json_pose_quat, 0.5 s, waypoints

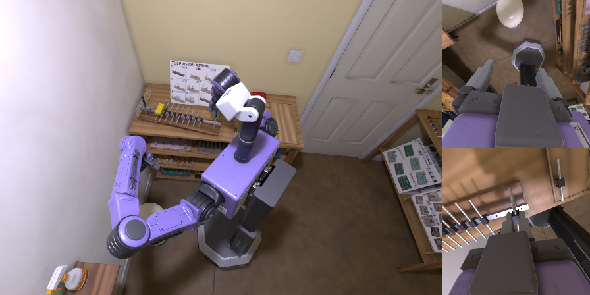R 434 -361 134, -1 0 -100, -96 -29 1, 15. L 380 251 323, 0 0 -100, 0 -100 0, 94. Base. Camera -123 451 1233, 29 -47 -83, -80 -59 6
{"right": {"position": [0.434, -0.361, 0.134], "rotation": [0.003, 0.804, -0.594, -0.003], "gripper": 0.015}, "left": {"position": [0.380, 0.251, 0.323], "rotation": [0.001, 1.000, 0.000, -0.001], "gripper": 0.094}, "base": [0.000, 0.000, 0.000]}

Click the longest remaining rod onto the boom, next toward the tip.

{"right": {"position": [0.487, -0.325, 0.110], "rotation": [0.000, 0.839, -0.544, 0.000], "gripper": 0.000}}
